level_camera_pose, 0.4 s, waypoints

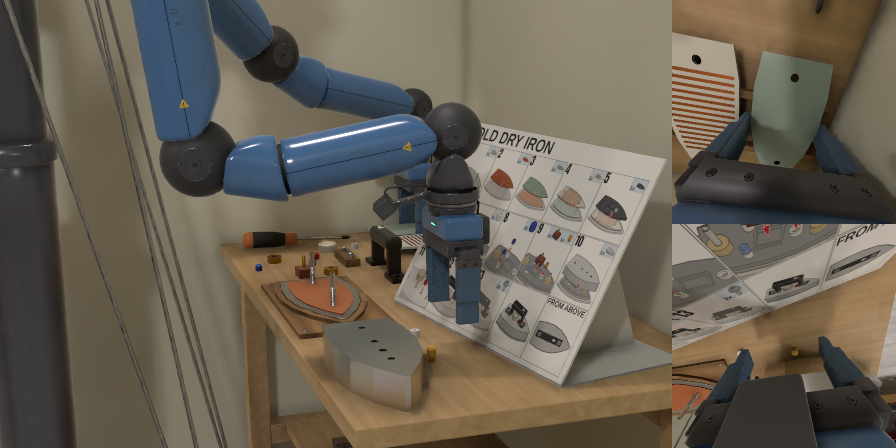R 140 423 1399, 0 100 0, 26 0 -97, 94. L 138 475 2091, 1 100 0, -26 0 96, 87. Base. Camera 1296, -1 22 98, 100 3 0
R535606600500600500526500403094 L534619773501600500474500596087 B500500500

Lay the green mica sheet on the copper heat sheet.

L532606766500600499484501599076
